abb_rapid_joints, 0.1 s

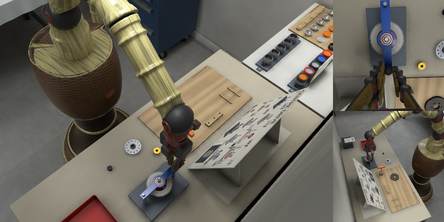R joints 14 29 26 72 0 53 85, 687 -162 125, 0 -1 -100, -99 14 0, 17. Torso joints 248. Base. Camera 908 -507 1039, -34 45 -83, 79 61 1
MoveAbsJ [13.8,28.6,26.4,71.7,-0.4,53.0,84.5], vmax, fine, tool0;
g_MoveTo 16.7;
Set_torso [248.2];
Set_base [0.0,0.0,0.0];

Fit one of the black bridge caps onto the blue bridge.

MoveAbsJ [13.7,28.9,26.7,71.7,-0.4,52.4,84.6], vmax, fine, tool0;
g_MoveTo 0.0;
Set_base [0.0,-0.1,0.0];
